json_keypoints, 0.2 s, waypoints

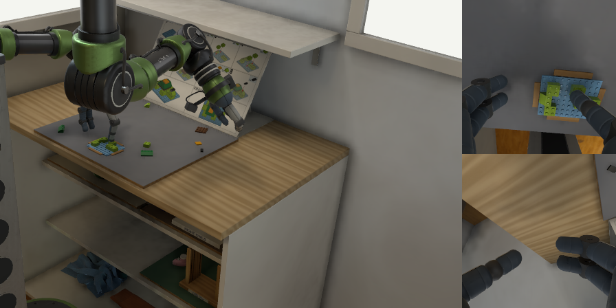R 472 -248 140, 45 -21 -87, 42 91 0, 35, tips 0 -27 129, 12 26 130, -12 26 130. L 347 111 39, -1 2 -100, 1 -100 -2, 73, tips 0 46 145, 12 -45 147, -12 -45 147. Base. Camera -642 -1063 779, 71 53 -46, 62 -78 8
{"right": {"points": [417.4, -223.6, 244.6, 460.0, -273.4, 140.3, 483.4, -223.3, 140.6], "thumb": [0.0, -26.7, 129.2], "index": [11.5, 25.6, 130.3], "middle": [-11.5, 25.7, 130.5]}, "left": {"points": [347.4, 109.4, 158.8, 346.9, 64.7, 38.1, 346.2, 157.7, 39.6], "thumb": [0.0, 45.5, 144.8], "index": [11.5, -44.6, 146.5], "middle": [-11.5, -44.6, 146.8]}, "base": [0.0, 0.0, 0.000]}

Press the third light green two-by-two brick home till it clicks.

{"right": {"points": [417.0, -223.6, 244.7, 459.5, -273.6, 140.5, 483.0, -223.1, 140.7], "thumb": [0.0, -26.9, 129.3], "index": [11.5, 25.9, 130.4], "middle": [-11.5, 26.0, 130.6]}, "left": {"points": [346.6, 109.7, 143.6, 346.1, 64.9, 22.7, 345.3, 159.4, 24.6], "thumb": [0.0, 46.3, 145.1], "index": [11.5, -45.3, 146.3], "middle": [-11.5, -44.6, 146.7]}}
